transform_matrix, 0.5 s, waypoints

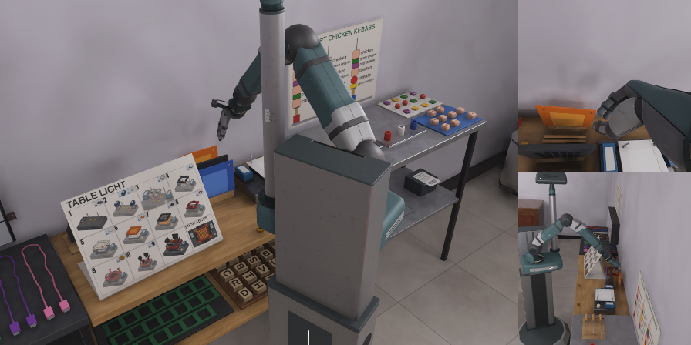R 241 626 223, -30 22 -93, 73 68 -8, 14, tips 15 32 124, 21 61 125, 4 61 125. Base. Camera -871 -412 1033, 66 52 -54, 60 -80 -3
matrix: -0.610 0.733 -0.302 0.241 0.704 0.676 0.218 0.626 0.364 -0.080 -0.928 0.223; gripper: 0.014; thumb: 0.015 0.032 0.124; index: 0.021 0.061 0.125; middle: 0.004 0.061 0.125
base: 0.000 0.000 0.000

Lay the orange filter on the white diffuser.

matrix: -0.955 0.295 -0.030 0.210 0.291 0.953 0.086 0.689 0.054 0.074 -0.996 0.203
